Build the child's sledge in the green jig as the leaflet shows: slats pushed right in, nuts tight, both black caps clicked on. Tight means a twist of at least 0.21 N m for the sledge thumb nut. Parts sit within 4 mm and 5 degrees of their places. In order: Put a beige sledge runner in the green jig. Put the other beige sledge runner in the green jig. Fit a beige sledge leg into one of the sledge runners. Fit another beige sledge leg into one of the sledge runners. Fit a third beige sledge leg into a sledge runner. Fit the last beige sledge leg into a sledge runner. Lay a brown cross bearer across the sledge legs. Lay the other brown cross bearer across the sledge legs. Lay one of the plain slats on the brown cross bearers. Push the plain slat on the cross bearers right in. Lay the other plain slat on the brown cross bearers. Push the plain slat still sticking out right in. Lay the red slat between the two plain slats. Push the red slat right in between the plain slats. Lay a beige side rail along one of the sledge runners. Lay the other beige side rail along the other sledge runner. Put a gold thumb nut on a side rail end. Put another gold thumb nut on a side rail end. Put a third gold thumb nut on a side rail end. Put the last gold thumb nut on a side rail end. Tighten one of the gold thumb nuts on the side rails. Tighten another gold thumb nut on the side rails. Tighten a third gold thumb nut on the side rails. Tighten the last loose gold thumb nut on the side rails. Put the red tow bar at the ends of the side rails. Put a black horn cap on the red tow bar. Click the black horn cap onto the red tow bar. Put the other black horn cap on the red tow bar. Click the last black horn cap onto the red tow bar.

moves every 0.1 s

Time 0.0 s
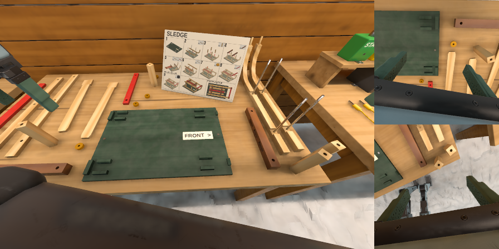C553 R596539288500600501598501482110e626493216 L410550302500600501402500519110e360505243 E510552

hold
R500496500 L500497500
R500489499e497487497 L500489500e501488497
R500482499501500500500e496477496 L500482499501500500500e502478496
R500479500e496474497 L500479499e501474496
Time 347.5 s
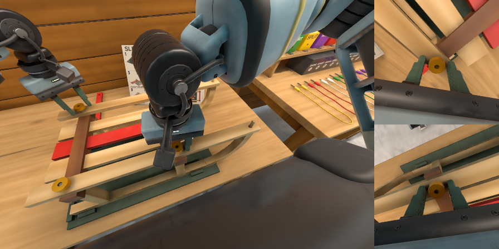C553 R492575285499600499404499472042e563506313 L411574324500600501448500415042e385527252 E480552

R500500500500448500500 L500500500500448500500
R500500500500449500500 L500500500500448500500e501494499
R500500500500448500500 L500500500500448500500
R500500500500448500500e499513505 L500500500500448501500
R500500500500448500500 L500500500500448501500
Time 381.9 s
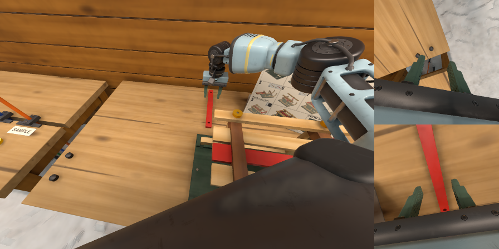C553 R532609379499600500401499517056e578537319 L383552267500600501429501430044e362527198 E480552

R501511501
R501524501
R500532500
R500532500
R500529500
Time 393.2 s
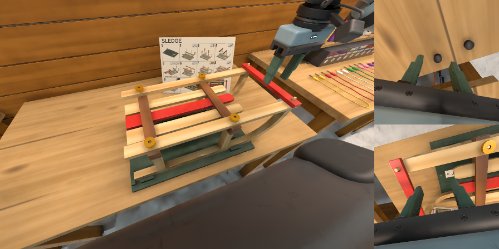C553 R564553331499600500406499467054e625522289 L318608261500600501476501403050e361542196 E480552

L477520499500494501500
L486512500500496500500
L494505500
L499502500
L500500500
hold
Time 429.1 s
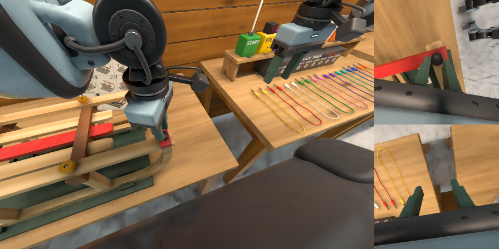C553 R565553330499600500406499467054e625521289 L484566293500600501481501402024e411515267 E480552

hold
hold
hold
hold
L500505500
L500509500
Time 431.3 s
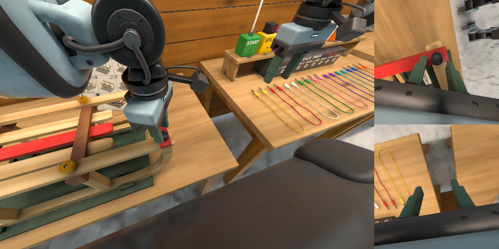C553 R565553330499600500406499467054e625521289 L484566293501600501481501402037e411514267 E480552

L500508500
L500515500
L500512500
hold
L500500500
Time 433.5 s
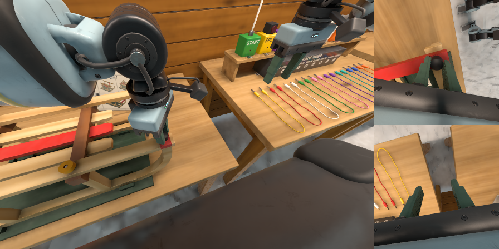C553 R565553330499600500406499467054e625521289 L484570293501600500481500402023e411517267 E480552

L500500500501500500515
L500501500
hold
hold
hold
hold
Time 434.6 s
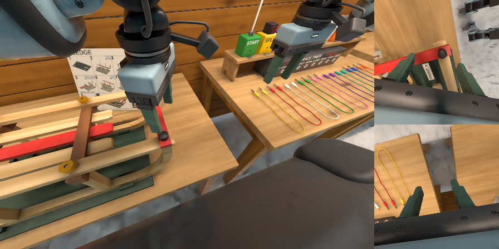C553 R565553330499600500406499467054e625521289 L486550298501600501481501402080e415509267 E480552

L507460515
L505470510
L503482506
L501492504
hold
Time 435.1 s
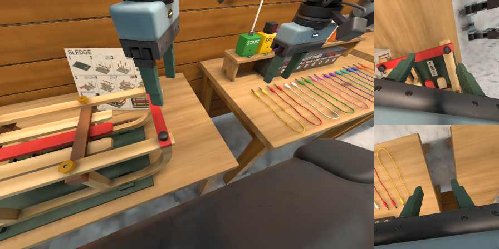C553 R565552330499600500406499467054e625521289 L488539302501600501481501402080e422503266 E480552

L500500500
hold
hold
hold
hold
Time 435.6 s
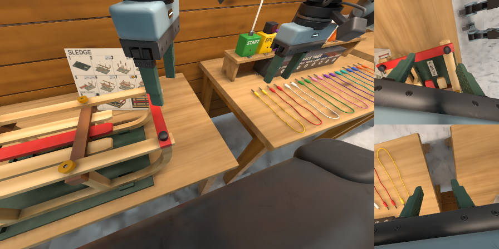C553 R565552330499600500406499467054e625521289 L488538302501600501481501402080e422502266 E480552

hold
hold
hold
hold
hold
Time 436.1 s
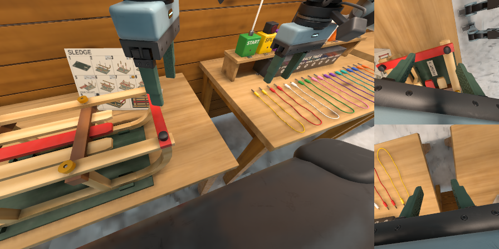C553 R565552330499600500406499467054e625521289 L488538302501600501481501402080e422502266 E480552

done
